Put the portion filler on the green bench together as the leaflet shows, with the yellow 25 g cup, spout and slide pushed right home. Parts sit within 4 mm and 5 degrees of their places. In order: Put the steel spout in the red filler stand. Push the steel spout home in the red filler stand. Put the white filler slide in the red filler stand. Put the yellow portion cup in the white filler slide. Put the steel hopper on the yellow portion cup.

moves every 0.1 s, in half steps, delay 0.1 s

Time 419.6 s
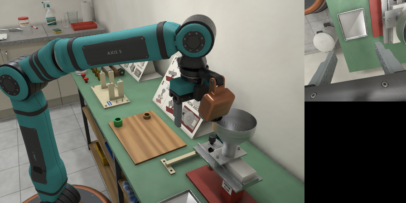C530 R523597388501600500589499545070

hold
hold
hold
hold
hold
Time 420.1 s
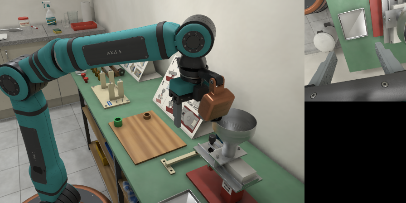C530 R523597388501600500589499545070

hold
hold
hold
hold
hold
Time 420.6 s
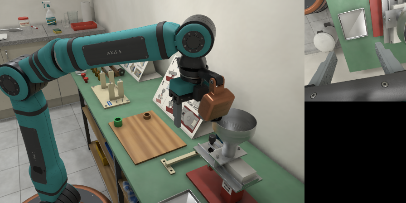C530 R523597388501600500589499545070

done
